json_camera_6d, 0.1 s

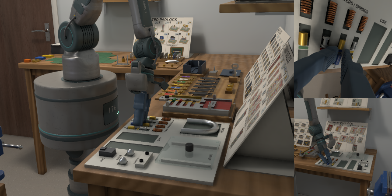R -27 78 1137, -12 99 -12, -30 -15 -94, 13. Base. Camera 423, -3 -96 -29
{"arm": {"position": [-0.027, 0.078, 1.137], "rotation": [0.947, 0.073, -0.312, -0.299, -0.153, -0.942], "gripper": 0.013}, "base": [0.000, 0.000, 0.000]}

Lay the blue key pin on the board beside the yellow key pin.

{"arm": {"position": [-0.028, 0.068, 1.134], "rotation": [0.947, 0.073, -0.312, -0.299, -0.155, -0.942], "gripper": 0.013}, "base": [0.000, 0.000, 0.000]}
